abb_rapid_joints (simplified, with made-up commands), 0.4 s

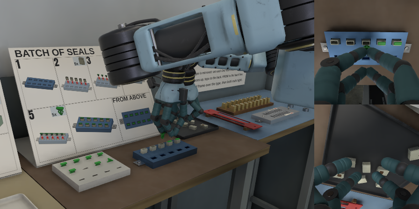R joints 38 49 -52 104 48 -98 33, 452 -283 38, 3 -20 -98, 99 16 0, 37, tips 19 -26 111, 19 27 111, -19 16 131, -19 -16 131. L joints 69 7 -88 90 -111 90 -23, 393 -58 76, 0 1 -100, -29 -96 -1, 0, tips 19 7 130, 19 -7 131, -19 -6 130, -19 6 130. Torso joints 738. Base. Camera 2 727 394, 46 -84 -27, -86 -50 8
T_ROB_R: MoveAbsJ [37.6,48.8,-52.1,103.7,48.0,-98.2,33.3], v10, fine, tool0;
T_ROB_R: g_MoveTo 36.9;
T_ROB_R: Set_thumb [18.6,-26.5,110.8];
T_ROB_R: Set_index [18.6,26.6,110.9];
T_ROB_R: Set_middle [-18.6,16.5,130.8];
T_ROB_R: Set_ring [-18.6,-16.3,130.7];
T_ROB_L: MoveAbsJ [69.3,6.9,-88.0,90.3,-110.8,89.8,-23.5], v10, fine, tool0;
T_ROB_L: g_MoveTo 0.0;
T_ROB_L: Set_thumb [18.5,7.2,130.5];
T_ROB_L: Set_index [18.6,-7.4,130.9];
T_ROB_L: Set_middle [-18.6,-5.9,130.4];
T_ROB_L: Set_ring [-18.6,5.6,130.4];
Set_torso [738.0];
Set_base [0.0,0.0,0.0];

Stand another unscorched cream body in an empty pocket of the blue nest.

T_ROB_R: MoveAbsJ [37.7,48.7,-52.2,104.0,47.9,-98.5,33.4], v10, fine, tool0;
T_ROB_R: g_MoveTo 36.5;
T_ROB_R: Set_thumb [18.6,-26.2,110.6];
T_ROB_R: Set_index [18.6,26.1,110.2];
T_ROB_R: Set_middle [-18.6,16.8,130.9];
T_ROB_R: Set_ring [-18.6,-16.6,130.8];
T_ROB_L: MoveAbsJ [69.2,7.5,-88.0,90.8,-110.8,89.7,-23.6], v10, fine, tool0;
T_ROB_L: Set_thumb [18.5,-0.3,127.1];
T_ROB_L: Set_index [18.6,4.1,125.3];
T_ROB_L: Set_middle [-18.6,4.6,125.3];
T_ROB_L: Set_ring [-18.6,-4.9,125.2];
